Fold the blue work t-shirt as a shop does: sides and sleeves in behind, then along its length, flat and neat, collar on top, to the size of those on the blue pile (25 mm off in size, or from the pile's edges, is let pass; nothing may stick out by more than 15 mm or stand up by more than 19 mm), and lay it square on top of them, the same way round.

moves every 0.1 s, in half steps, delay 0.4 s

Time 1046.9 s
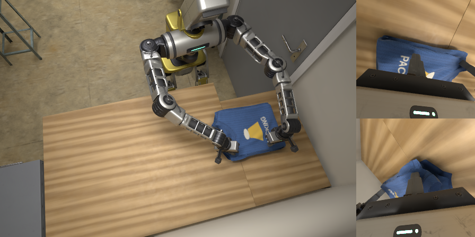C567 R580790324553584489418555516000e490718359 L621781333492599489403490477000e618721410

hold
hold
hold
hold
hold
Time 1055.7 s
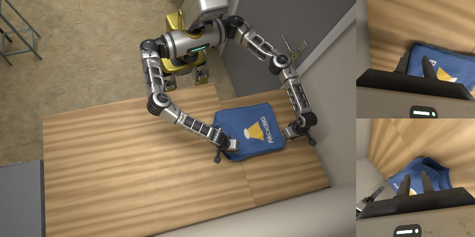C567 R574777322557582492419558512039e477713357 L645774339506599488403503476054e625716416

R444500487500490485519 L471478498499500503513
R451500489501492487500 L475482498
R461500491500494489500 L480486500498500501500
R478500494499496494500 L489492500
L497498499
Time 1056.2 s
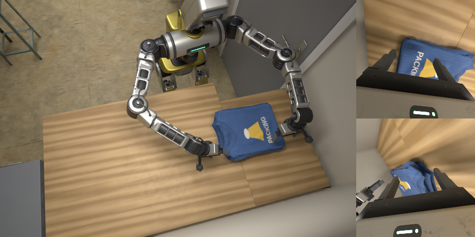C567 R555775318571571500429571501105e456722358 L635765338505599486403502476110e626711418

R500502500
hold
hold
hold
hold
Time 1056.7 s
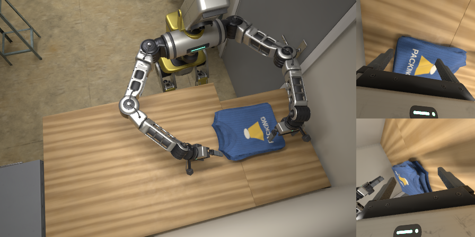C567 R548775316575566503434575498110e452726359 L632762338505599485403501476110e626710418

R501498502 L499500503
hold
R498500501
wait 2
L496484535501502502500
L491466569
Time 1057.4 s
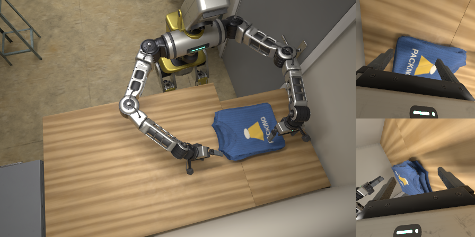C567 R549775316575566503434575498110e451725359 L631762338505599485403501476110e627710419

L491458585501500502500
L490464576
L492480547
L496492517501500502500
hold
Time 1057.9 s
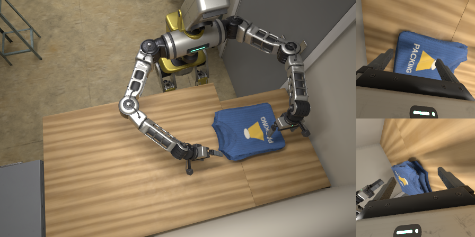C567 R548775316575566503434575498110e451725359 L630758348504599485403501476110e635706430

hold
R485484505501500502500 L484486513
R469466509500500504500 L464470529
R458452514499500507500 L450454539
R454448516499500507500 L446450541e502470521
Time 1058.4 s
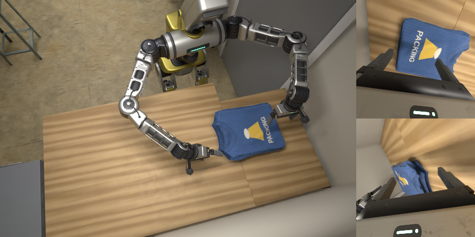C567 R548775316575566503434575499110e451725359 L629754356503599486403500476110e638705435

R456452515501500506500 L449456538
R464462512500500504500 L457464532
R478480505 L478480519
L493494505
hold
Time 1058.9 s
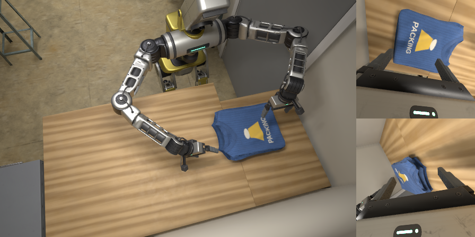C567 R539764319572569502431572498110e441717363 L618744365503599486403500476110e640699441

R502500499
hold
L500500500
R500498500
hold
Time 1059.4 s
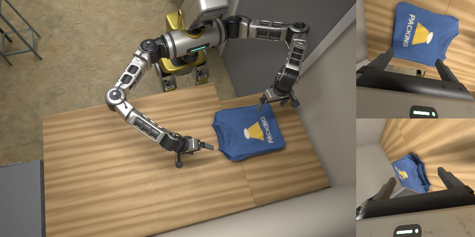C567 R535760320571570502430571498110e439716364 L614740368503599486403500476110e639698441

hold
hold
hold
hold
hold
hold
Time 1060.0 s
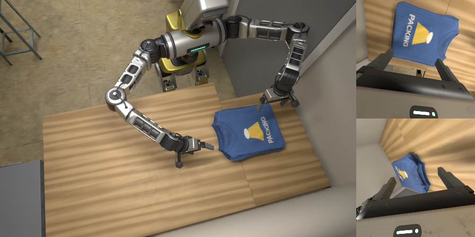C567 R535760320571570502430571498110e439716364 L614740368503599486403500476110e639698441

hold
hold
hold
hold
hold
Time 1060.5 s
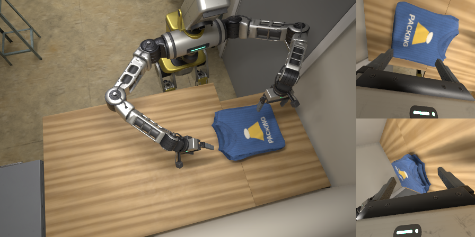C567 R535760320571570502430571498110e439716364 L614740368503599486403500476110e639698441

done
